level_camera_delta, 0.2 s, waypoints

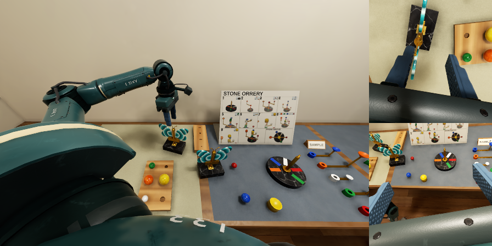R 472 42 -124, -14 51 85, 98 -6 20, 110. L -59 331 435, 8 100 -3, -31 -1 -95, 45. Base. Head 39 39. Camera 544, 0 63 78, 100 0 0

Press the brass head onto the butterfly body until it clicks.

R500500500 L495485475494500482500
